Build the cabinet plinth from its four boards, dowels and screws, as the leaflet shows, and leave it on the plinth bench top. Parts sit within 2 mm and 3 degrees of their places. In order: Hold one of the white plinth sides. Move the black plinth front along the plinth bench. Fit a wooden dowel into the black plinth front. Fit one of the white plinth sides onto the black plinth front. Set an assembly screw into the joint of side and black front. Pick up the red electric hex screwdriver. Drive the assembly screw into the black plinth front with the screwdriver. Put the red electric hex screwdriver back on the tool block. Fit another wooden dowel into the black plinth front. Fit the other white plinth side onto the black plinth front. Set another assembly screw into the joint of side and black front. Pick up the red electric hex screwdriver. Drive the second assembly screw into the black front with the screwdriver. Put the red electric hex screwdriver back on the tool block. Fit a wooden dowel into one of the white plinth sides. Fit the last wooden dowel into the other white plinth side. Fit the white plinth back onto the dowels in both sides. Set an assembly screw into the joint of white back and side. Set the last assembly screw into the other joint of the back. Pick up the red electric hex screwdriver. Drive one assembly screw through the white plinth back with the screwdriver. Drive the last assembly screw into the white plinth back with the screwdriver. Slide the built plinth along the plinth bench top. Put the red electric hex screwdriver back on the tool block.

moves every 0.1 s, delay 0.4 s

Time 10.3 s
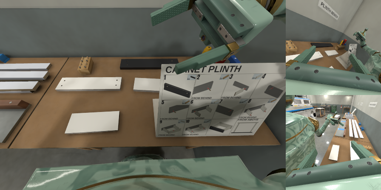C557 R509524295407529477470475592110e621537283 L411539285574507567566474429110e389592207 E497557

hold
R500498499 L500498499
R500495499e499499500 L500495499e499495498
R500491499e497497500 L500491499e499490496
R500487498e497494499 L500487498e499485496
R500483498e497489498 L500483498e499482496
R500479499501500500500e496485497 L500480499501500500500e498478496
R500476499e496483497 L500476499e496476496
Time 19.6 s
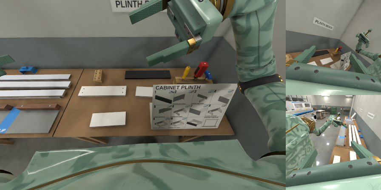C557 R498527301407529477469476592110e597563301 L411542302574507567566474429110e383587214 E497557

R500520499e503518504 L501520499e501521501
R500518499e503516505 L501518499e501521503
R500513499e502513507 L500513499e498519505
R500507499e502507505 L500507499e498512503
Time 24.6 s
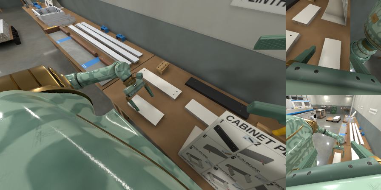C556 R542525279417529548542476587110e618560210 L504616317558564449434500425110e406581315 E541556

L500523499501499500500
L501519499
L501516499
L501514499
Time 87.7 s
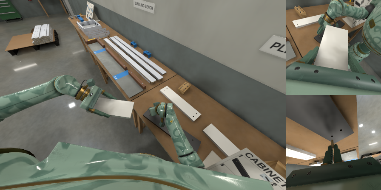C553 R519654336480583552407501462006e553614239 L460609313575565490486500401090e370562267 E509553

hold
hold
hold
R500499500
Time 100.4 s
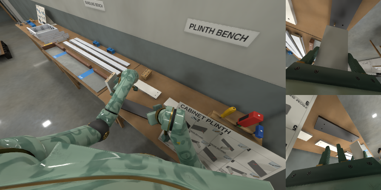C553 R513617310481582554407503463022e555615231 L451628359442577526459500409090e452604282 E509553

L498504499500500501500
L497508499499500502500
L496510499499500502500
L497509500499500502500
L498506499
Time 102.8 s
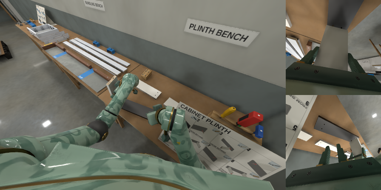C553 R513617310481582554407503463022e555615232 L449635359439575525460498409090e451605281 E509553

L500508500
L500510500
L499510500
L498511500
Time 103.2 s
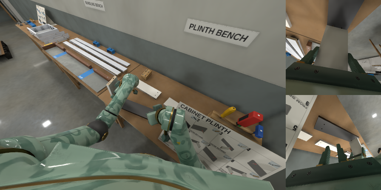C553 R513617310481582554407503463022e555615232 L449636359439575525460498409090e451605282 E509553

L498513501
L497514501
L497515501
L496517501
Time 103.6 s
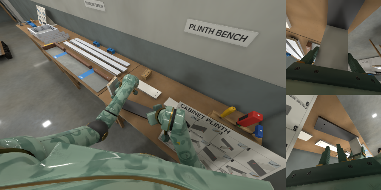C553 R513617310481582554407503463022e555615232 L449637359439575526460498409090e451605282 E509553

L496517501
L496517501
hold
hold
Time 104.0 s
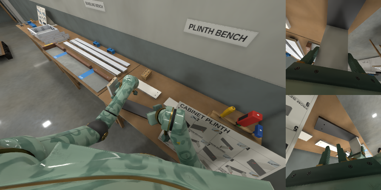C553 R513617310481582554407503463022e555615233 L449638360439575526460498409090e451605283 E509553

L497512501499500499500
L499508500
L500503499500500500500
L501500498500500500520e497500499
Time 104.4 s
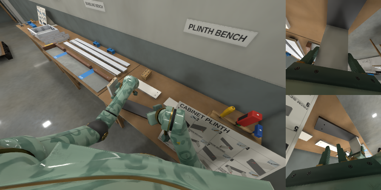C553 R513617310481582554407503463022e555615233 L449639360438574526460498409090e451605283 E509553

L501499499
hold
L500499499
L501499499
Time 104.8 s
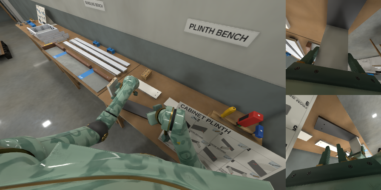C553 R513617310481582554407503463022e555615232 L449639358438574526460498409098e451605281 E509553

L508498496
L515496493
L518495492
L518495492
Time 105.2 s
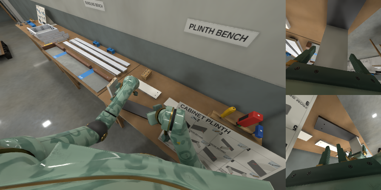C553 R513617310481582554407503463022e555615232 L449638359438574526460498409110e450605281 E509553

L518495492
L517496493
L510497495
L503499498
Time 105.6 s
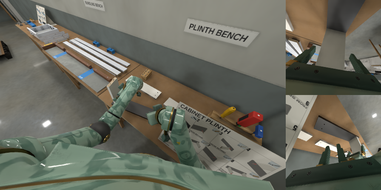C553 R513618310481582554407503463022e555615232 L457637355438574526460498409110e455605280 E509553

L500500500
hold
R501499502 L499499497
R509492511501501500500 L495497485502502503500
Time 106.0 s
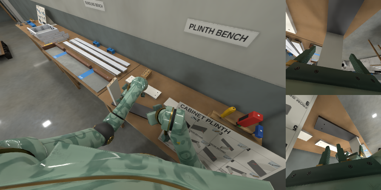C553 R513618310481582554407503463022e555615232 L461635353438574526459498409110e458605279 E509553

R517484521502502499500 L490495472503504506500
R523478529502503499500e510495534 L484493461504506508500
R527476534502504500500e512492538 L481492455505507509500
R528474537503504500500e511490537 L478492453506509509500e478516441
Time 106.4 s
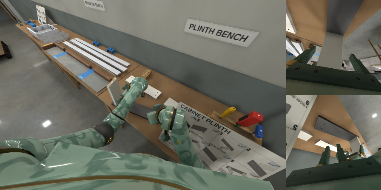C553 R514617311481582554407503463022e555615232 L461635352438574526459498409110e458605278 E509553

R528474537503504501500e509488534 L474492456506511509500
R528473536504505502500e507487531 L469493460505513509500
R527474535504504502500e505487528 L465495465504514508500
R523477532503503502500e503488524 L462496471504515506500
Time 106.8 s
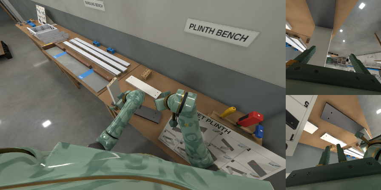C553 R525608324484581557405504468022e559613245 L455632335434564538450499414110e452613260 E509553

R519481526503503502500e502490519 L460497477503516505500
R511489515 L460499483502516504500
R504497505501501501500 L461500489501516503500
L464502500500517502500
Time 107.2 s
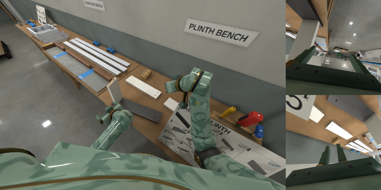C553 R538595342486577562403503474022e562606262 L439629318439553559430499428110e423614236 E509553

R500500499 L469504512500517501500
L480506525499517500500
L491507533498517499500
L499507537497517498500
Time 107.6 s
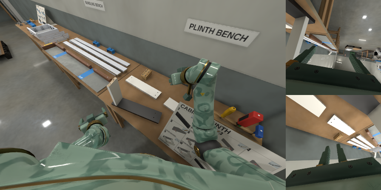C553 R541593346486576564403502476022e563604265 L425629313451549572416497446110e395600234 E509553

L503506536496517497500
L503505531496516497500
L503504525496513498500
L502502514497507498500
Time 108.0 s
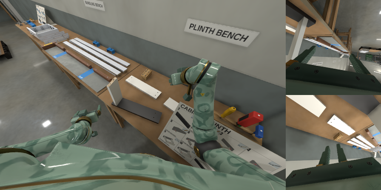C553 R541593346486576564403502476022e562604264 L417632326475552582404497472110e374578247 E509553

L501501504499502499500
hold
hold
B500501500
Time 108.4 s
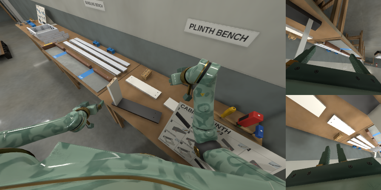C553 R541593346486576564403502476022e563604264 L418634337491557581401500489110e371572253 E509553

B503505500
L500499500 B508513500
B513523500
B518533501
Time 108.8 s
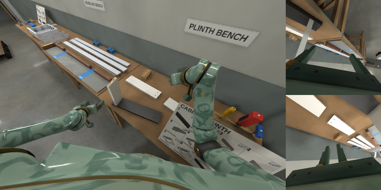C553 R541593346486576564403502476022e562605264 L418634337491557582401500489110e371572253 E509553

B522541501
B526547501
B528551501
B530553501
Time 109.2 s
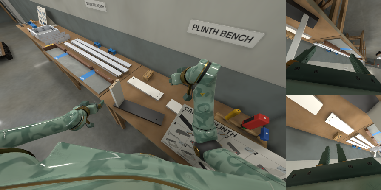C553 R541593346485575564403501476022e562605264 L418634337491557582401500489110e370572253 E509553

B531555500
B530554500
B528552501
B526547501
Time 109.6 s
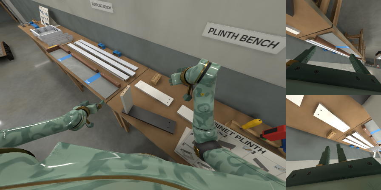C553 R541593346486576564403502476022e562605264 L418634337491557582401500489110e371572253 E509553

B523540501
L502499499 B518533501
B513525500
B508515500
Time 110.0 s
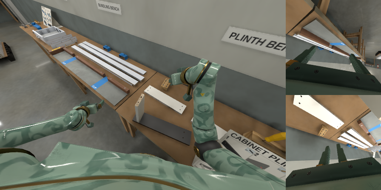C553 R541593346486576564403502476022e563604264 L418634337492557581401500489110e372572253 E509553

B504506500
hold
hold
hold
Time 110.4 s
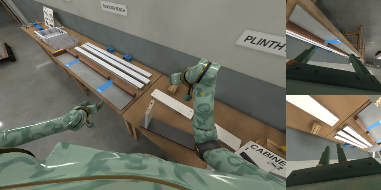C553 R541593346486576564403502476022e563604264 L418634337492557581401500489110e372572252 E509553

hold
R498500514
R498500528
R497500534e487487519
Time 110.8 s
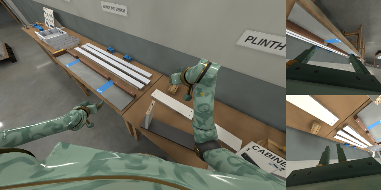C553 R541593346486576564403502476022e562604264 L418634337491557582401500489110e371572253 E509553

R496499532e489487518
R497499519e493492510
hold
R501498500
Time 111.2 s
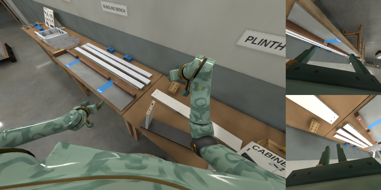C553 R540593354485576564403501476022e559603267 L418634337491557582401500489110e371572253 E509553

hold
R501502501
R507513505
R514525509
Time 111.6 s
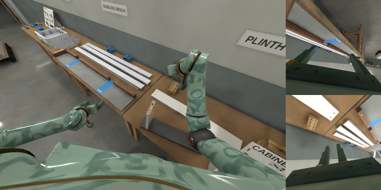C553 R539593360486576564403501476022e557599272 L418634337491557582401500489110e371572253 E509553

R519535513e498507491
R522540516500501500500e499506492
R524542516501505500500e495505491
R525542516503509500500e491505491
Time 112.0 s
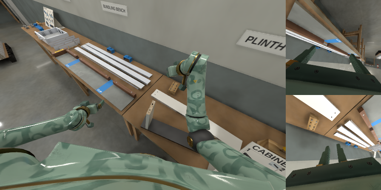C553 R541596362486576564403502476022e556599271 L418634337491557582401500489110e371572253 E509553

R525543516504512500500e489503493
R525543517504515501500e489501497
R526542517504516501500e490498501
R526541516504516500500e493496505
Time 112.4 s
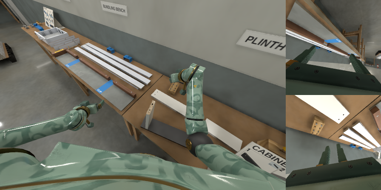C553 R551614369488575565402502481022e554602268 L418634337491557581401500489110e371572253 E509553

R523537515504515500500e497494507
R518529512504512500500
R510516506
R503504502501502500500
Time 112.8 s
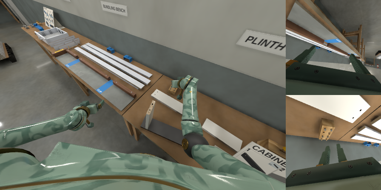C553 R562633377502571570400501502022e550602267 L418634337491557581401500489110e371572253 E509553

R501500500
hold
R500501500
R499508503
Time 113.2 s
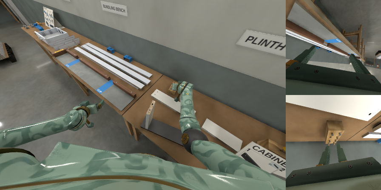C553 R568643381511568572401500515022e550600270 L418634337491557581401500489110e371572253 E509553

R498516507501500499500
R499517507
R499515505e498492509
R499511503
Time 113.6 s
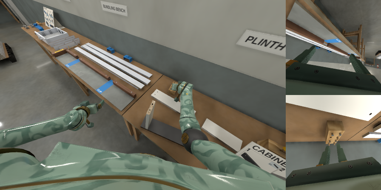C553 R568644381511568572401500516022e550600270 L418634337491557582401500489110e371572253 E509553

R498509500
R500507500
R500507500
hold
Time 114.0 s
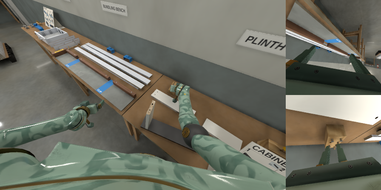C553 R568652384512568573401501516022e550596275 L418634337491557582401500489110e371572253 E509553

R500501499
hold
hold
R500499500500500500478
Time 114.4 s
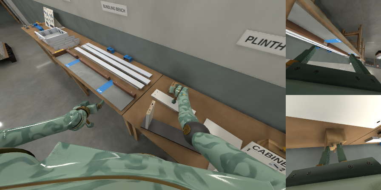C553 R568654384512567573401501516022e551595276 L418634337491557582401500489110e371572253 E509553

hold
hold
hold
R500499499
R500493499
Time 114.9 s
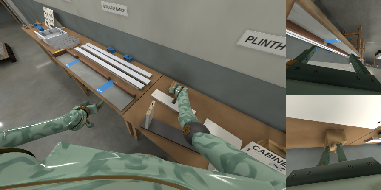C553 R568654384512568573401501516008e551595276 L418634337491557582401500489110e371572253 E509553

R500486500
R500483500
R501483500
R501483500
R500483499
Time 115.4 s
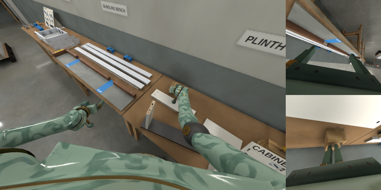C553 R568652384512568573401501516008e550596275 L418634337491557582401500489110e371572253 E509553

R500483499e500503496
R500485500e503502497
R500491500
hold
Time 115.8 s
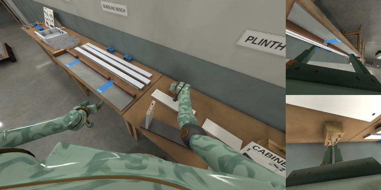C553 R568646384512568573401501516008e548596274 L418634337491557582401500489110e371572253 E509553

hold
R501484499e501501499
R501467499e501502498
R500455499e500499501
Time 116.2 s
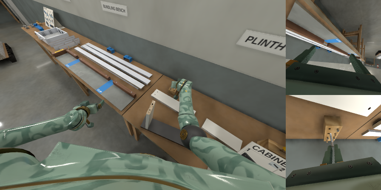C553 R568640384512568573401501516008e548597273 L418634337491557582401500489110e371572253 E509553

R500450498e501497504
R500447498e505495506
R501447498e507493509
R501447498e505490512
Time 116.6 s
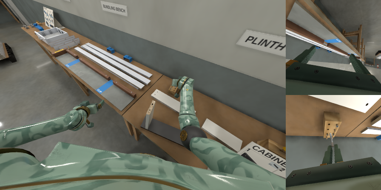C553 R568631384512568573401501516008e548597273 L418634337491557582401500489110e371572253 E509553

R501447498e505488514
R501447496e506487515
R501449492e506488513
R502463481e506497503
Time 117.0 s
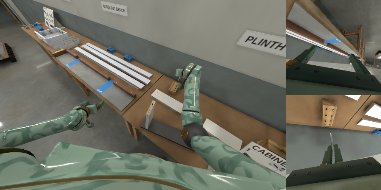C553 R567608383512567573401501516008e550595276 L418634337491557582401500489110e371572253 E509553

R503482473e505508492
R504513476e500518481
R503539484e494523474
R502551491e491523472
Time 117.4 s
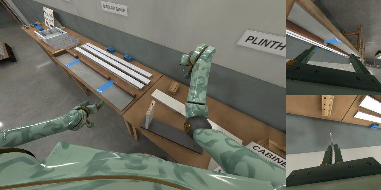C553 R568586380512567573401501516008e553591280 L418634337491557581401500489110e371572253 E509553

R501553495e491519474
R501553496e498516476
R501551497e506514478
R501546498e506511482
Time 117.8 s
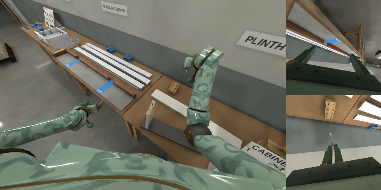C553 R569592371512568573401501516008e552597274 L418634337491557582401500489110e371572253 E509553

R500537498e501508487
R500521498e499504492
Re499501497
hold
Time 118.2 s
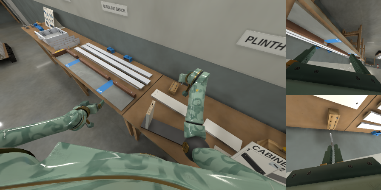C553 R569617370512568573401501516008e552605262 L418634337491557582401500489110e371572253 E509553

hold
hold
Re510502499
R500499500e519503498
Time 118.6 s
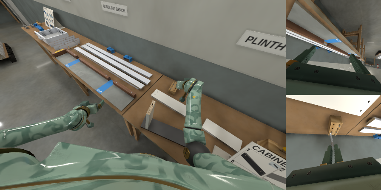C553 R569625369512568573401501516008e552606260 L418634337491557582401500489110e371572253 E509553

Re519502498
R501500500500500500500
hold
hold
hold
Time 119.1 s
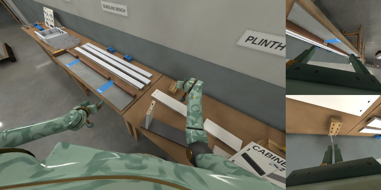C553 R569625369512568573401501516008e557607260 L418634337491557582401500489110e371572253 E509553

B496496500
B489490500
B481484500
B475478500
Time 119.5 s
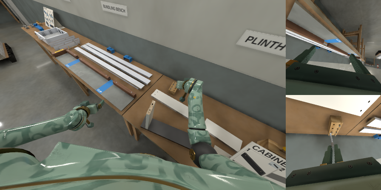C553 R569625369512568573401501516008e558607260 L418634337491557582401500489110e371572253 E509553

B470473501
B466470501
B464468500
B463468500
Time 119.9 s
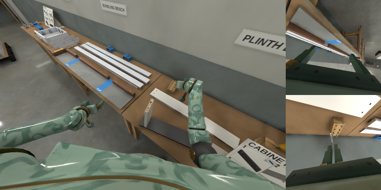C553 R569625369512568573401501516008e559607257 L418634337491557581401500489110e373572251 E509553

R500499499 B464469501
B468472501
B473476500
B479481500
